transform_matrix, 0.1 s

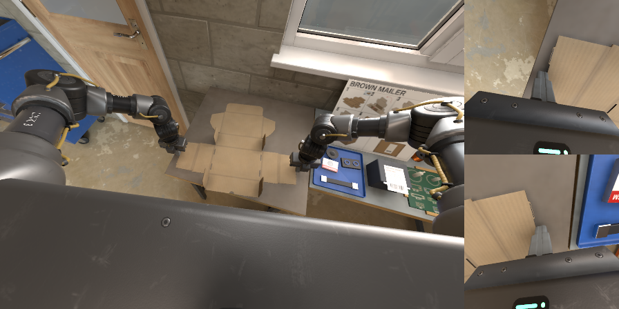R 445 -262 16, 0 -8 -100, -2 -100 8, 0. L 459 322 16, 0 8 -100, -2 -100 -8, 0. Base. Camera 114 8 725, 46 6 -89, 13 -99 0
right matrix: 1.000 -0.021 0.001 0.445 -0.021 -0.997 -0.080 -0.262 0.003 0.080 -0.997 0.016; gripper: 0.000
left matrix: 1.000 -0.022 0.002 0.459 -0.022 -0.997 0.077 0.322 0.000 -0.077 -0.997 0.016; gripper: 0.000
base: 0.000 0.000 0.000

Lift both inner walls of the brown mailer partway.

right matrix: 1.000 -0.022 0.002 0.444 -0.021 -0.997 -0.069 -0.257 0.004 0.069 -0.998 0.030
left matrix: 1.000 -0.023 0.003 0.459 -0.023 -0.997 0.069 0.317 0.001 -0.069 -0.998 0.030
